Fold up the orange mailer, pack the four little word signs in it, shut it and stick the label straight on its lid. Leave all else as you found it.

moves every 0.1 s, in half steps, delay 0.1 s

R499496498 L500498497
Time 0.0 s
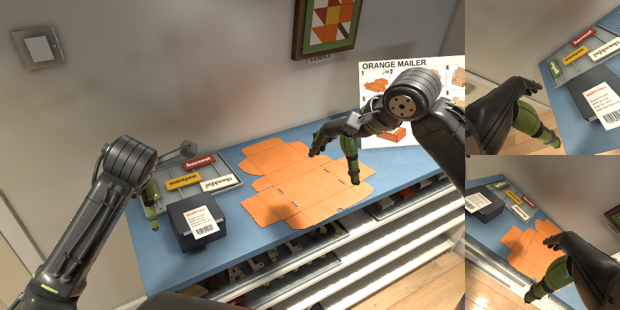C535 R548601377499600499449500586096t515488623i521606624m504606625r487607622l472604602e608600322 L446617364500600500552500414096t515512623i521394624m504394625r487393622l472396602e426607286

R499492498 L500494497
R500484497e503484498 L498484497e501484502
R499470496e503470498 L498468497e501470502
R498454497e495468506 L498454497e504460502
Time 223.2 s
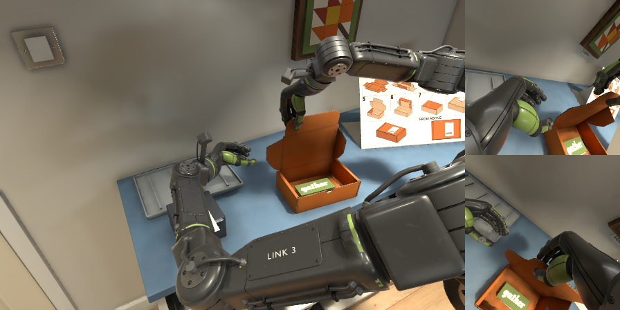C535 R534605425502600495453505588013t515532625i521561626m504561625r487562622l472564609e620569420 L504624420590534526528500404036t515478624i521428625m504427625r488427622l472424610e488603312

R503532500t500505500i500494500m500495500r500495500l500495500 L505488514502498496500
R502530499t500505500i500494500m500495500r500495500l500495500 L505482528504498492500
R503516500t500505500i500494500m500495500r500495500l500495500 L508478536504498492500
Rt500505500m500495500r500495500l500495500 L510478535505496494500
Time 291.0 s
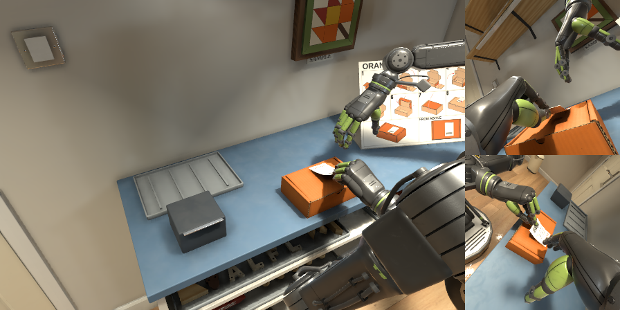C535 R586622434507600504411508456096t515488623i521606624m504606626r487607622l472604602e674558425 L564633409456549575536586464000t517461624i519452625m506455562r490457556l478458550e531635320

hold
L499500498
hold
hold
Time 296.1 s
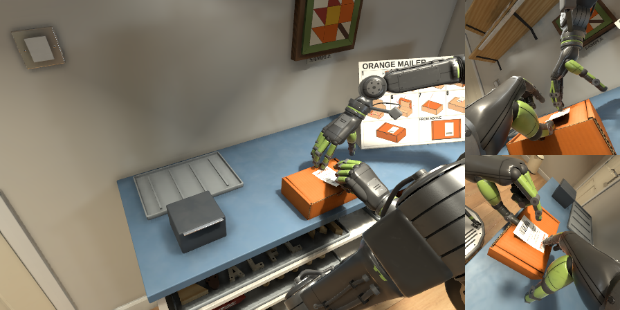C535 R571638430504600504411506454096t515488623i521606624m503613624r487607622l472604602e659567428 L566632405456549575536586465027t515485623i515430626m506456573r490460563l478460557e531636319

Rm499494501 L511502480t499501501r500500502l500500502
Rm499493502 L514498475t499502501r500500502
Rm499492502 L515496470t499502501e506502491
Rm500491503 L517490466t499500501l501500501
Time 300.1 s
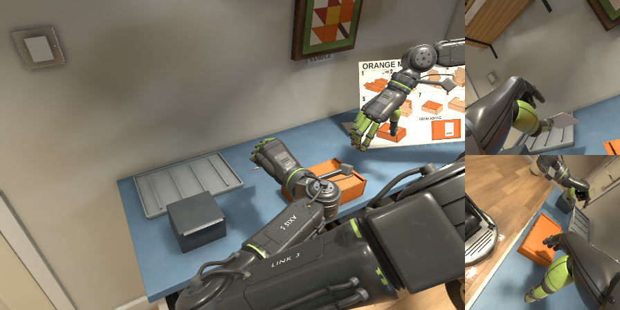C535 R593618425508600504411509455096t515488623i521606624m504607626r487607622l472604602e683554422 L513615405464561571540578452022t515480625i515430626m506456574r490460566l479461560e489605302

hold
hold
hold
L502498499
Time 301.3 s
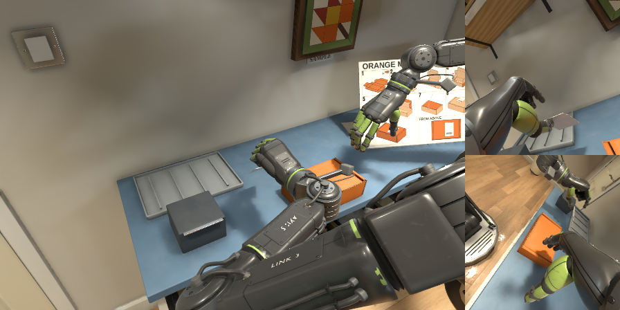C535 R593618424508600504411509455096t515488623i521606624m504607626r487607622l472604602e683554422 L514615405464561571540578452023t515481624i515430626m506456574r490460566l479461560e489606302

hold
hold
hold
Lt500499500
hold
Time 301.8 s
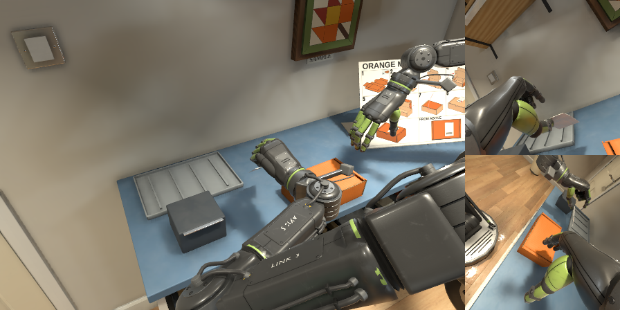C535 R593618424508600504411509455096t515488623i521606624m504607626r487607622l472604602e683554422 L514615405464561571540578452023t515481624i515430626m506456574r490460566l479461560e489606302

hold
hold
hold
hold
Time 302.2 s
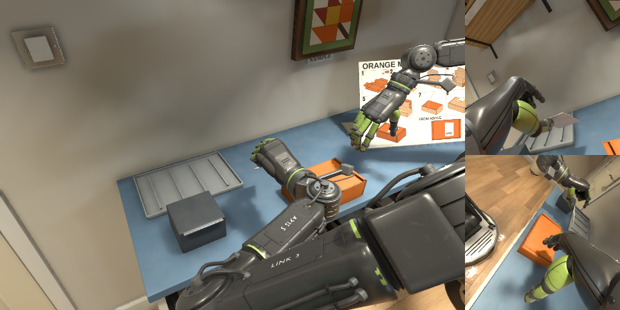C535 R593618424508600504411509455096t515488623i521606624m504607626r487607622l472604602e683554422 L514615405464561571540578452022t515480624i515430626m506456574r490460566l479461560e489606302

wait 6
Lt500501500
hold
hold
hold
hold
hold
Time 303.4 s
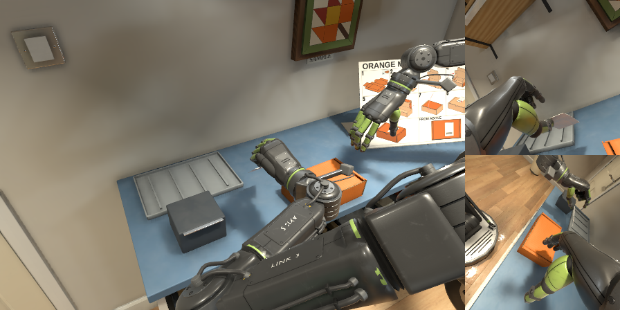C535 R593618424508600504411509455096t515488623i521606624m504607626r487607622l472604602e683554422 L514615405464561571540578452023t515481624i515430626m506456574r490460566l479461560e489606302

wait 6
Lt500499500
hold
hold
hold
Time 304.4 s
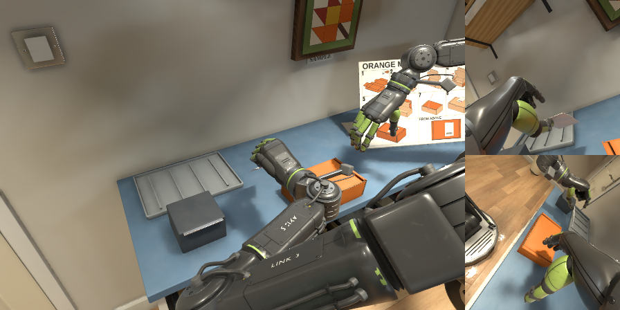C535 R593618424508600504411509455096t515488623i521606624m504607626r487607622l472604602e683554422 L514615405464561571540578452022t515480624i515430626m506456574r490460566l479461560e489606302

hold
hold
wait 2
Lt499501501
hold
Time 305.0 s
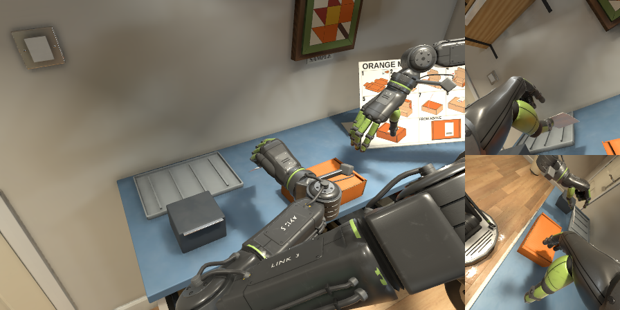C535 R593618424508600504411509455096t515488623i521606624m504607626r487607622l472604602e683554422 L514615405464561571540578452023t515481625i515430626m506456574r490460566l479461560e489606302

hold
hold
hold
Lt501500499
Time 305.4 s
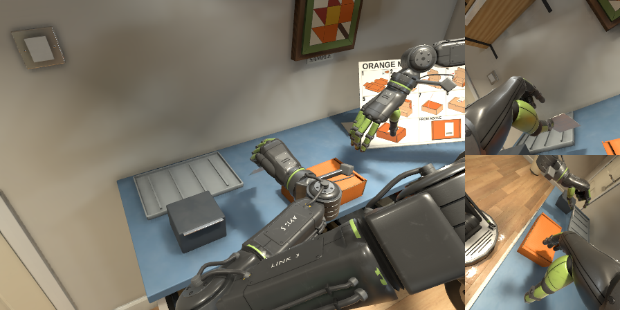C535 R593618424508600504411509455096t515488623i521606624m504607626r487607622l472604602e683554422 L514615405464561571540578452023t514481625i515430626m506456574r490460566l479461560e489606302

hold
hold
hold
hold
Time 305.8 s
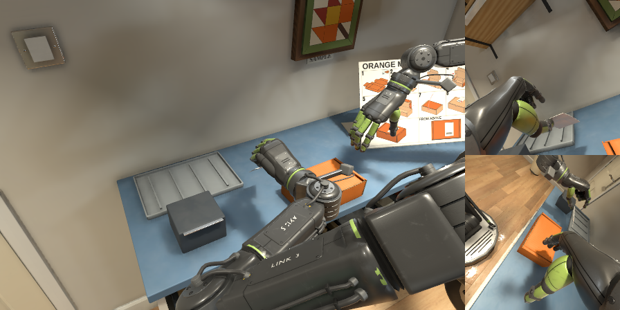C535 R593618424508600504411509455096t515488623i521606624m504607626r487607622l472604602e683554422 L514615405464561571540578452023t515481624i515430626m506456574r490460566l479461560e489606302

hold
hold
hold
Lt500499500
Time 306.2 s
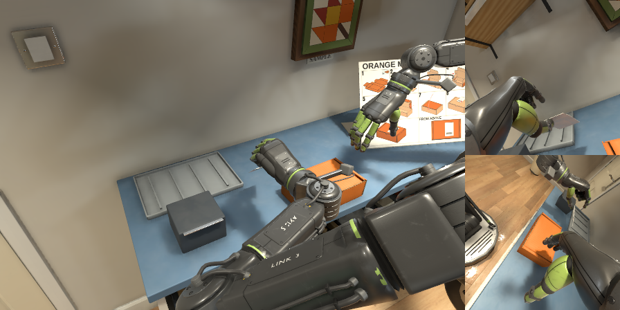C535 R593618424508600504411509455096t515488623i521606624m504607626r487607622l472604602e683554422 L514615405464561571540578452023t515481624i515430626m506456574r490460566l479461560e489606302

hold
hold
hold
hold
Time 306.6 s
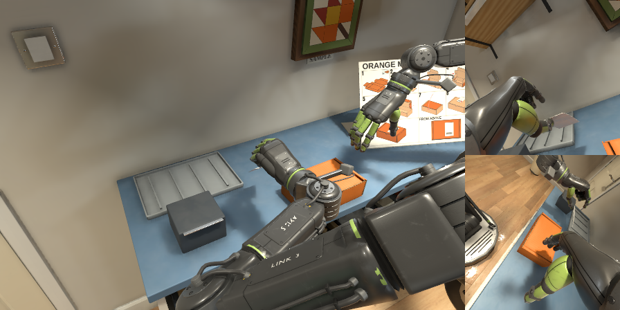C535 R593618424508600504411509455096t515488623i521606624m504607626r487607622l472604602e683554422 L514615405464561571540578452023t515481624i515430626m506456574r490460566l479461560e489606302

hold
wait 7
Lt499500500
hold
Lt500495500i500505500
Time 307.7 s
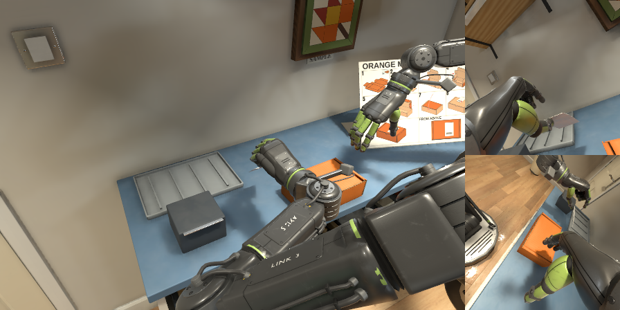C535 R593618424508600504411509455096t515488623i521606624m504607626r487607622l472604602e683554422 L514615405464561571540578452023t515481624i515430626m506456574r490460566l479461560e489606302

hold
Lt501495500i500506500
Lt500501500i500506500
Lt500503500i500506500
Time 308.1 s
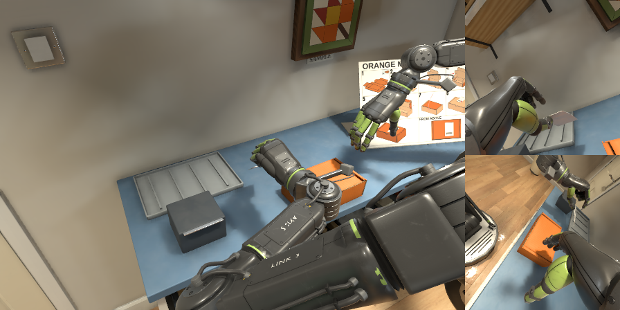C535 R593618424508600504411509455096t515488623i521606624m504607626r487607622l472604602e683554422 L514615405464561571540578452015t515476624i516435626m506456574r490460566l479461560e489606302

Li500506500
Li501506500
Li501506500
Li501507500
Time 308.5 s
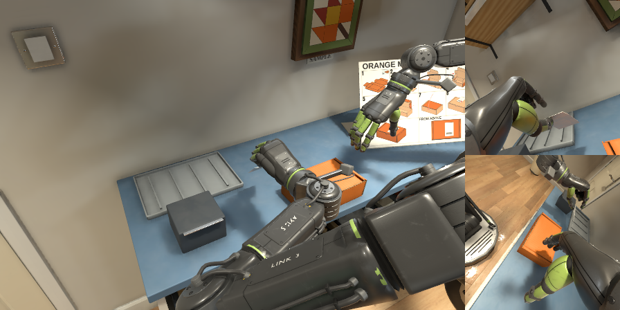C535 R593618424508600504411509455096t515488623i521606624m504607626r487607622l472604602e683554422 L514615405464561571540578452014t515479624i516443626m506456574r490460566l479461560e489606302

Lt500497500i500503499
Lt501492499i501505498m500500499r500500499l500500499
Lt501488498i501507496m500500497r500500497l500500497
Lt500489498i501508497
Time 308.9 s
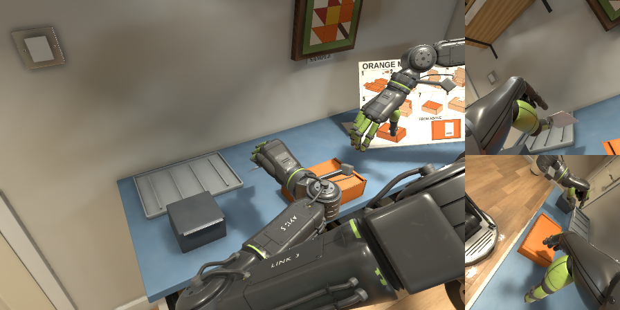C535 R593618424508600504411509455096t515488623i521606624m504607626r487607622l472604602e683554422 L514615405464561571540578452006t516474624i517450624m506456574r490460565l479461559e489606302

Lt500492498i501507498m500500497r500500497l501500497
Lt500495499m500500497r500500497
Lt501494499i501505499m500500497r500500497l501499498
Lt501493499i501506498m500500497r500500497l500500498
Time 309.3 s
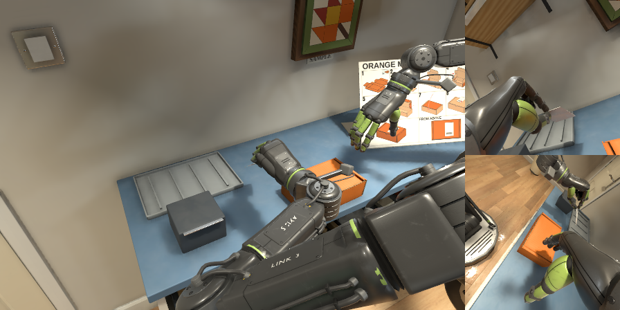C535 R593618424508600504411509455096t515488623i521606624m504607626r487607622l472604602e683554422 L514615405464561571540578452000t515468623i518455623m506456569r490460561l479460555e489606302

Li501507497m500500497r500500497l500500498
Lt501492498i501507497m500500497l500500498
Lm500500497r500499498l500499498
Lm500500497
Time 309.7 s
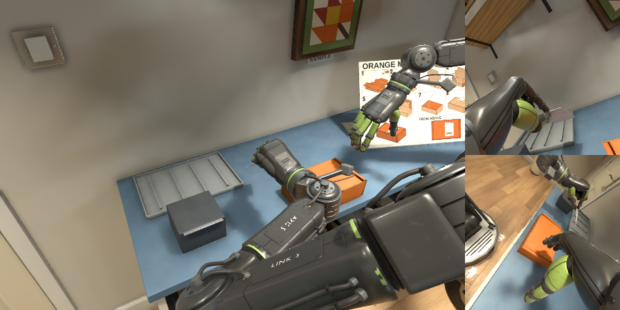C535 R593618424508600504411509455096t515488623i521606624m504607626r487607622l472604602e683554422 L514615405464561571540578452000t515467623i518456623m506456565r490460558l479460553e489606302

Lt501490497i502509496m500499498r499499499l500499499
L504498499r499499499l500499499
R495504506 L535502495505498504500
R486508515 L572508491512494506500r500499499
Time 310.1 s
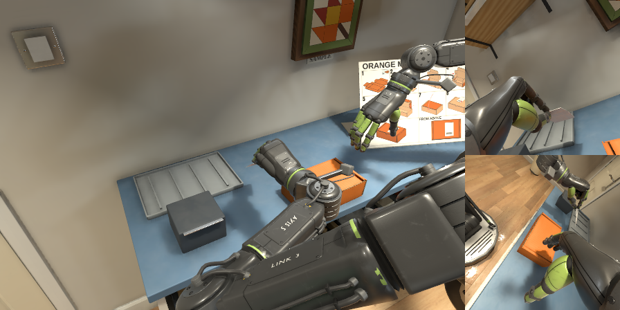C535 R593618425508600504411509455096t515488623i521606624m504607626r487607622l472604602e683555422 L514615405464560571539579453000t515467623i518456623m506455563r490459557l478458551e491608303

R481512521 L594510490515492507500r500499499e564572543
R482512523500498500500 L597508493516492508500e571568545
R483510522 L595508499512494506500e572560547
R482510520 L592506509505498504500
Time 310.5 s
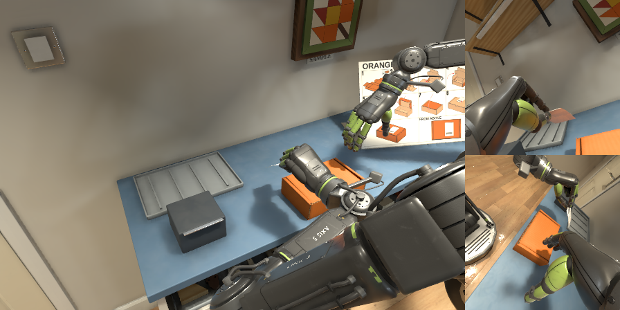C535 R589621429508600504412509454096t515488623i521606624m504607626r487607622l472604602e677556424 L534617403457551574537585463000t515467623i518456623m506455563r490458556l478458551e505623312

R486506512 L589504515
L589506518
L591510522e576528549
L584514522503500500500e572520547
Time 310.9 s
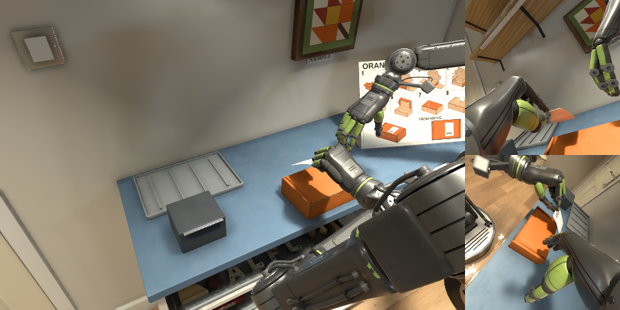C535 R587622432508600504412509454096t515488623i521606624m504607626r487607622l472604602e675557425 L553619407456550575537586464000t515467623i518456623m506455563r490458556l478458551e522631322

L554508514
L520502503
hold
hold
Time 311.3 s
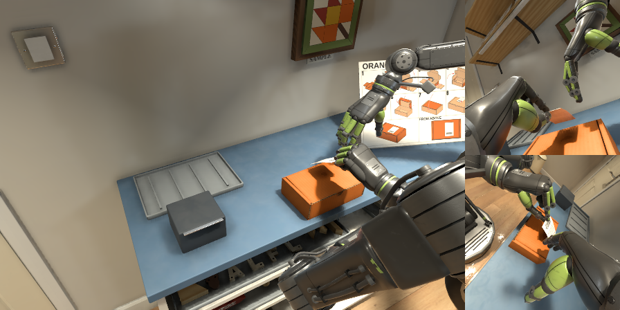C535 R587622432508600504412509454096t515488623i521606624m504607626r487607622l472604602e675557425 L563621410455549575537586465000t515467623i518456623m506455563r490458556l478458551e528632326

hold
hold
L499500498
L496500498
hold
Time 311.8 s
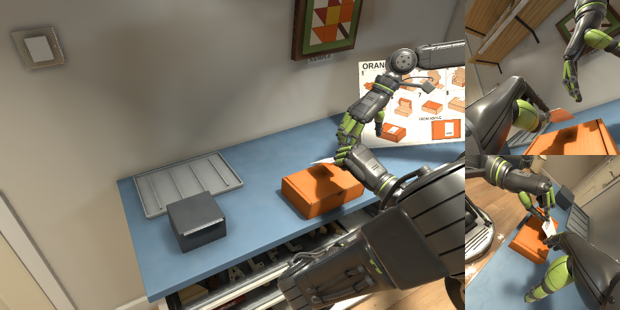C535 R587622432508600504412509454096t515488623i521606624m504607626r487607622l472604602e675557425 L563621410456549575537586465000t515467623i518456623m506455563r490458556l478458551e528632326

hold
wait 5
Lt502490497r500499500
hold
hold
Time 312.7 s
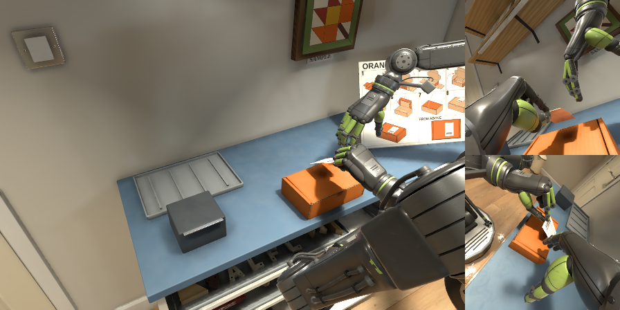C535 R587622432508600504412509454096t515488623i521606624m504607626r487607622l472604602e675557425 L562621410456549575537586465000t516467623i518456623m506455563r490457556l478458551e528632326

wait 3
L498512494500502500500
L499524488500504500500
L502528486
L504524488
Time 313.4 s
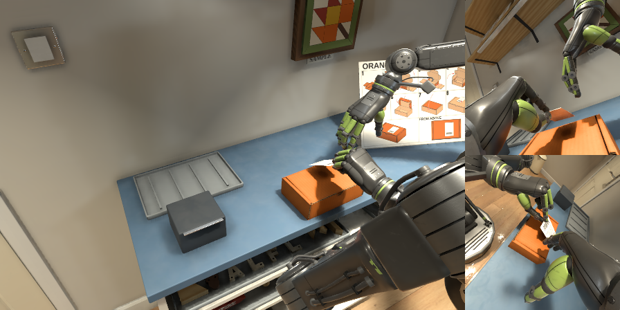C535 R587622432508600504412509454096t515488623i521606624m504607626r487607622l472604602e675557425 L562624409457549576536586465000t516467623i518456623m506455563r490457556l478458551e527633324

L504522488
L504522488
L506522488
L506520488
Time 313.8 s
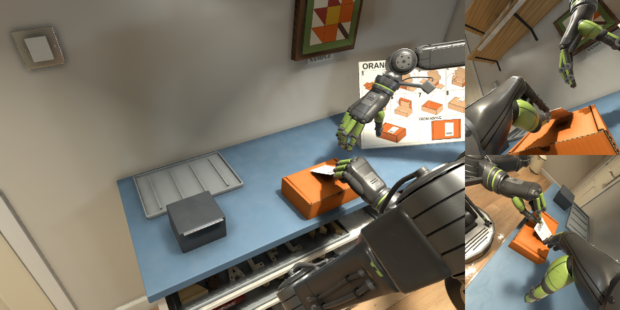C535 R587622432508600504412509454096t515488623i521606624m504607626r487607622l472604602e675557425 L563630407457549576536586465000t516467623i518456623m506455563r490457556l478458551e528634321

L505516489
L501512492e497498500
L501508494
L499504498
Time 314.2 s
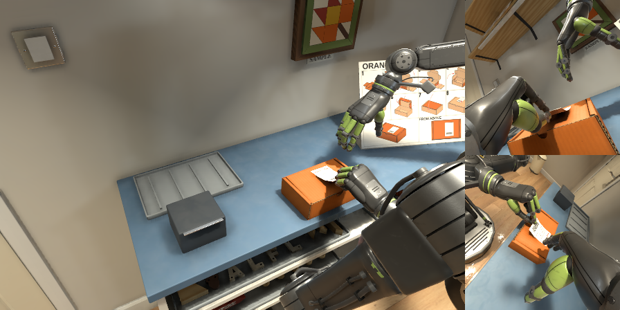C535 R587622432508600504412509454096t515488623i521606624m504607626r487607622l472604602e675557425 L564633405457549576536586465000t516467623i518456623m506455563r490457556l478458551e528634320

L499502498
hold
hold
hold
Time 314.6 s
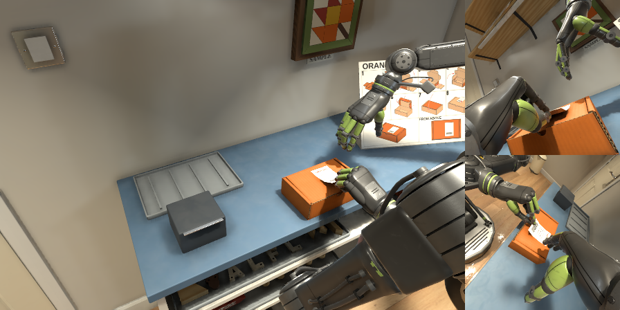C535 R587622432508600504412509454096t515488623i521606624m504607626r487607622l472604602e675557425 L564634405457549576536586465000t516467623i518456623m506455563r490457556l478458551e528634320

hold
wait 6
R496500498500500503500
R485510496498500511500
R472524495495500521500
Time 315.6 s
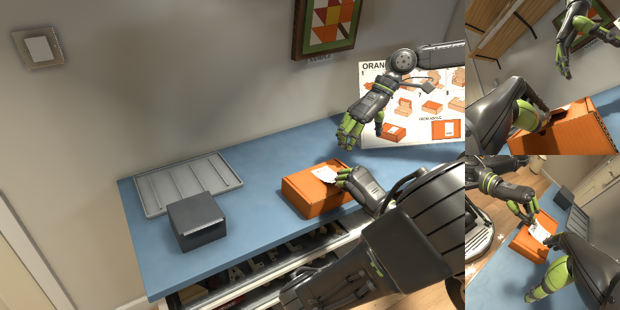C535 R587623432506600504411507454096t515488623i521606624m504607626r487607622l472604602e675559425 L564634405457549576536586465000t516467623i518456623m506455563r490457556l478458551e528634320

R467530494494500526500
R467532494494502526500 L500498500t503490498
R467534491496502522500 L498498501
R465534488498500518500e490534500
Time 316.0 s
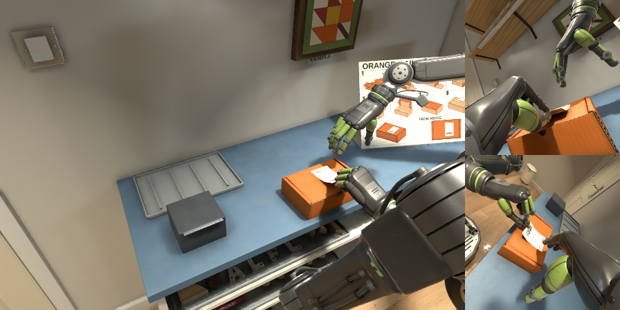C535 R579630431488599499411489455096t515488623i521606624m504607626r487607622l472604602e675568425 L564634405457549576536586464000t516467624i518456623m506455563r490457556l478458551e528634320

R464538484498500511500e480526502 L497498500
R468540483
R481532487 L497498500
R494524495 L497498500
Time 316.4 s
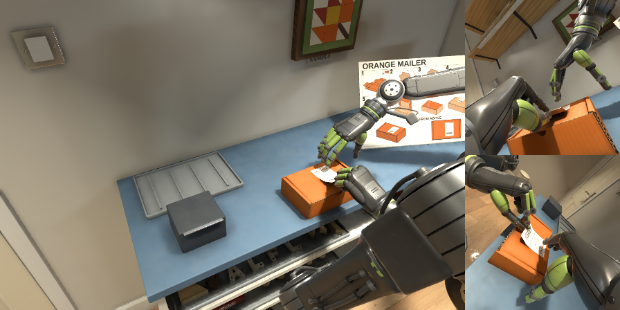C535 R572638428482598498412483455096t515488623i521606624m504607626r487607622l472604602e671574425 L564634406457549576536586464000t516466624i518456623m506455563r490457556l478458551e528634320

R500518497
R500516497
R499512498
R499514498m500499500
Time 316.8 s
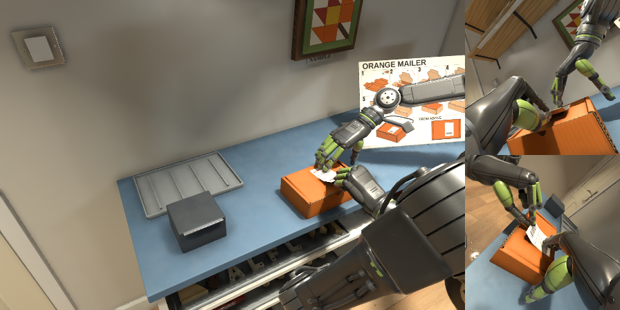C535 R572642427481598498413482455096t515488623i521606624m504607625r487607622l472604602e671576425 L564634406457549576536586465000t516466624i518456623m506455563r490457556l478458551e528634320

R500514497
R500516497
Rm499498501
hold
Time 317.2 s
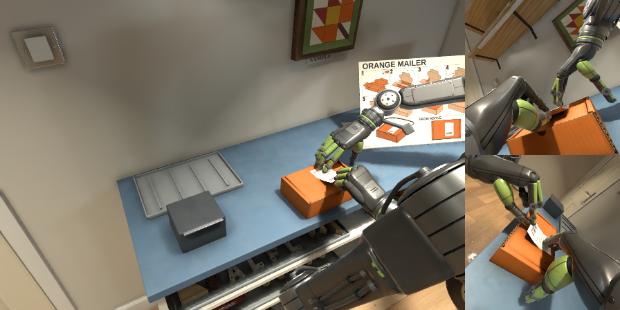C535 R572642427479598498413480455096t515488623i521606624m505608624r487607622l472604602e671577425 L564634406457549576536586465000t516466624i518456623m506455563r490457556l478458551e528634320

Rm499497502
Ri499500500
hold
hold
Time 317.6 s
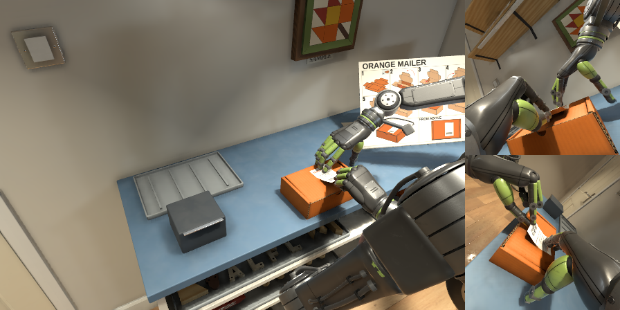C535 R571642427478598497413480455096t515488623i521606624m505608624r487607622l472604602e671577425 L564634406457549576536586465000t516466624i518456623m506455563r490457556l478458551e528634320

Rm498497502 L497498500499502498500
Rm498496502 L496498498499504498500
L495498496500506500500
R500514497503500493500m499496502
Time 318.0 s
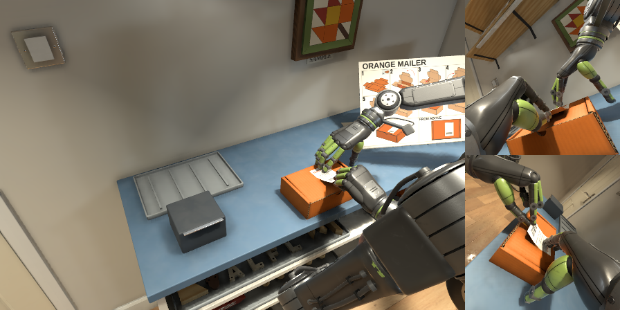C535 R571642427478598497413479455096t515488623i520606624m504607625r487607622l472604602e671577425 L564634406459550576536586463000t517466624i518456623m506455563r490457556l478458551e526633320

R500516497505500494500i501500500m499496503 L496500498500502500500
R500518497507500495500
R502522499508500494500m499495502
R500526497508500494500
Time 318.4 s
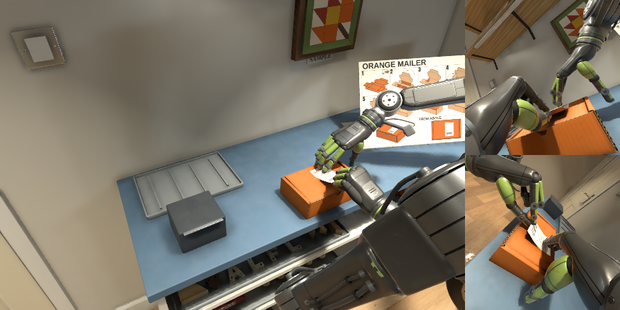C535 R571642427476597500414479454096t515488623i521606624m504608625r487607622l472604602e672578424 L564634406460549577535586463000t517466624i518456623m506455563r490457556l478458551e526633319

R500528497507500493500i500499500
R500528497507500493500m499493503
Rm499493503
Ri500498501
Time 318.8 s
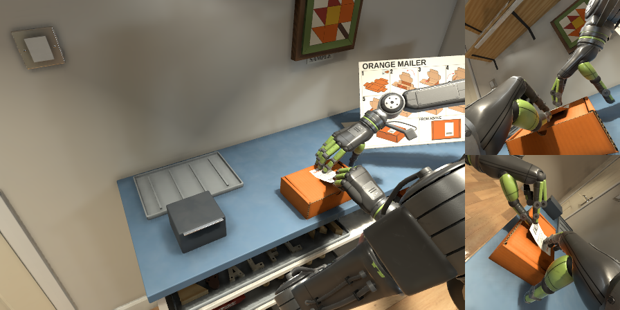C535 R571643427473596504414478453096t515488623i521607623m504608624r487607622l472604602e673578424 L564634406460549577535586463000t517466624i518456623m506455563r490457556l478458551e526633319

Rm499492503
hold
Rm499491503 Lt501490497
Ri500498501
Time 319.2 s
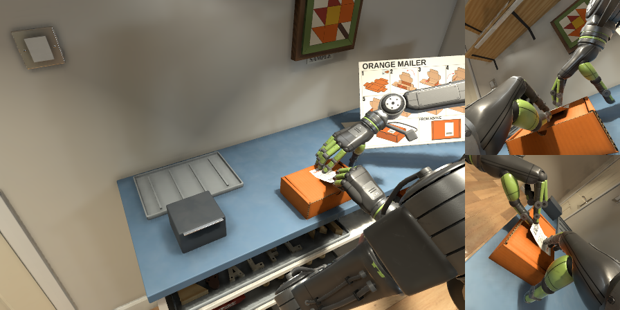C535 R571643427473596503415478453096t515488623i521607624m504608625r487607622l472604602e673579424 L564634406460549577535586463000t517466624i518456623m506455563r490457556l478458551e526633319

Lt500492498i501507497
Rm500490504 L497498500t500497499i500502499
Ri501498501 L497496502t501501500i500499500
L497494502t501504500i500497501
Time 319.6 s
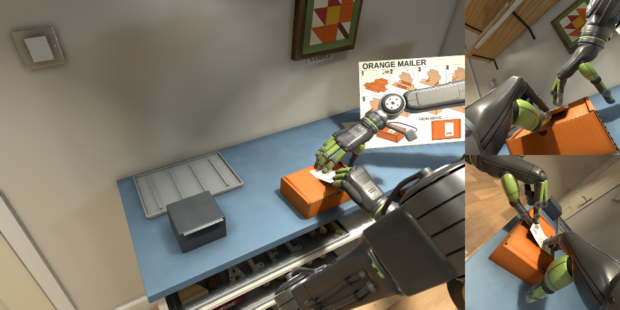C535 R571643427473596504415477453096t515488623i521606624m503608625r487607622l472604602e673579424 L563634406460549577535586463000t516467624i518455624m506455563r490457556l478458551e525633319

L497492502t501505500i499496501
Rm500490503 L497492502t500517500i498478501m500501505r500502503l500502504
L498494501t500518500i498478501m500502507r500503504l500501503
L500496497t500516499m500501506r500502506l501502506
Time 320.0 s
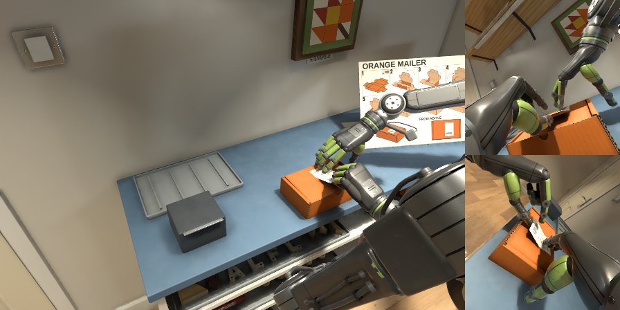C535 R571643427473596503415477453096t515488623i521606624m504607625r487607622l472604602e673579424 L563632406460549577535586463020t515482624i516437625m507457568r490459559l478460554e525633320

L504496495t500510499l501501504
Rm500489502 L506498491t500506499m500500502l500500503
L504500488t500499500m500500502r500500502l500500502
L502502489t500498501m500500502r500500502
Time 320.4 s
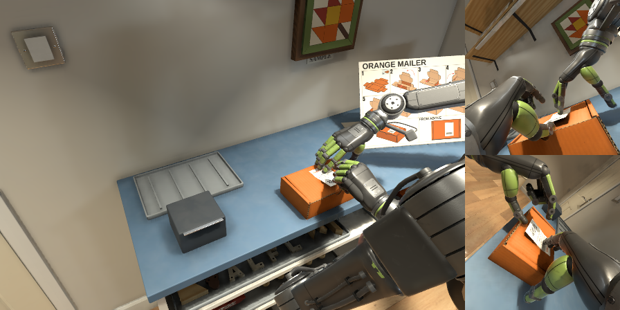C535 R571643427473596504414477453096t515488623i521606624m503608625r487607622l472604602e673579424 L564632404460549577535586463028t515487623i516431625m507457571r490460563l478461558e526633319

L502502489t499498501m500500502r500500502
Rm500488503 L503502490t499498501m500500502r500500502l500500501
L503502490t499498500
Ri500498501m501488503 Lt500497500
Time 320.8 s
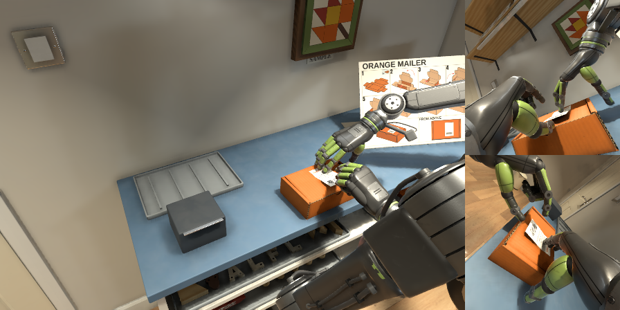C535 R571643427473596504414478453096t515488623i521606624m503608625r487607622l472604602e673579424 L565632402460549577535586463025t515484624i515430625m507457573r490460566l478461559e526634318

Lt500496500
Rm501487503 Lt500494500
Ri500499500 Lt500494500
Lt500496500
